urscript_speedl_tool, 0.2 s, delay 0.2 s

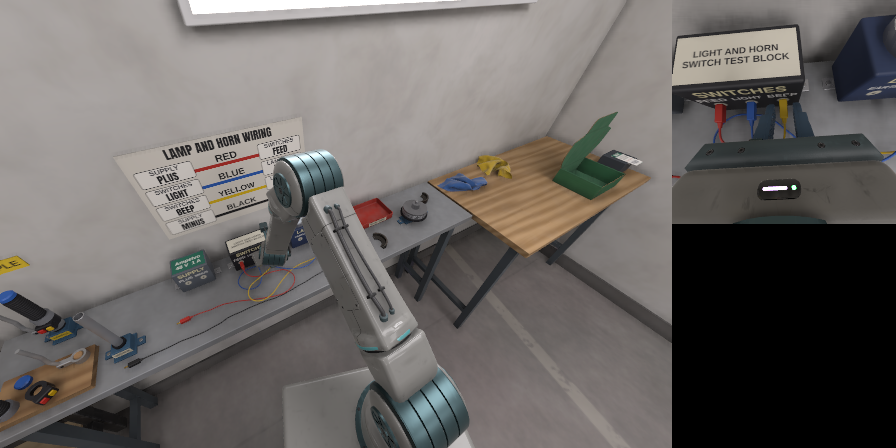R -245 728 582, -31 75 58, 87 -1 49, 25. Camera 780, 0 70 71, 100 0 0

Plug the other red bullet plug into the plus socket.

speedl(in_tool([0.003, -0.005, -0.062, 0.00, 0.00, 0.00]), a=5)
rq_move(197)
